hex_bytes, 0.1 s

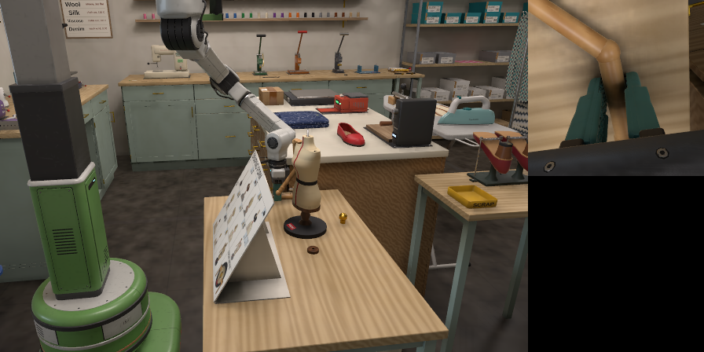R 46 638 1469, 0 100 0, -8 0 100, 22. Base. Camera 654, 0 35 94, 100 1 0

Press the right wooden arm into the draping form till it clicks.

8127FD7C87FF80381DFFF800800800
